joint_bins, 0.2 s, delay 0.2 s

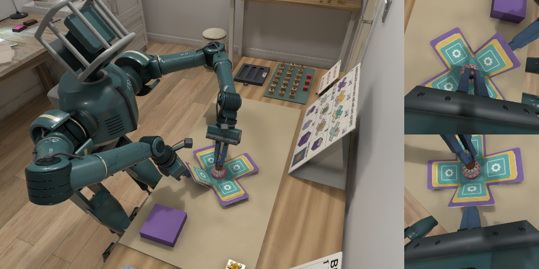R joints 123 40 -124 131 -98 40 40, 389 -61 66, 30 41 -86, 80 -59 0, 0. L joints 100 34 -100 98 -68 58 -32, 470 24 76, 1 -50 -87, -100 -1 -1, 12. Torso joints 262. Base. Camera 724 -663 837, -31 69 -66, 92 39 -3

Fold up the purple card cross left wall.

117 134 125 122 108 100 120 0 128 128 128 128 128 128 128 18 128 128 128 128
